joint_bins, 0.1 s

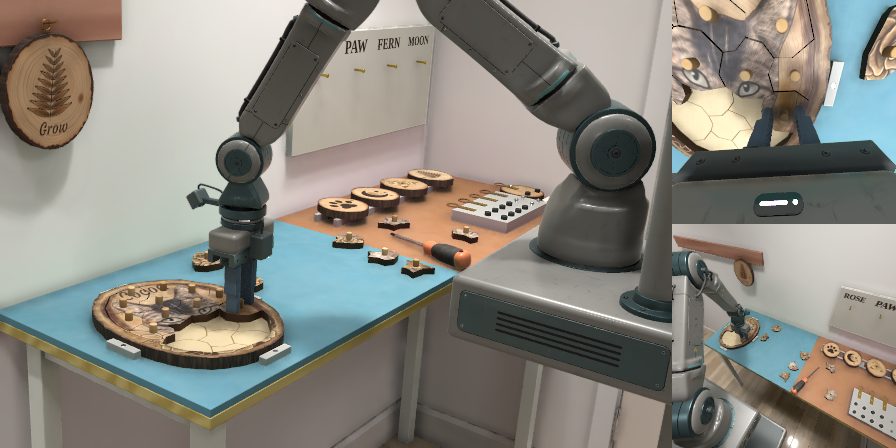R joints -31 47 -3 104 5 28 18, 503 242 810, 0 0 -100, 11 -99 0, 28. Torso joints 543. Base. Camera -277 1208 1331, 51 -80 -30, -83 -55 6

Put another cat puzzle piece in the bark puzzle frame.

128 126 128 128 128 129 128 66 128 128 128 128
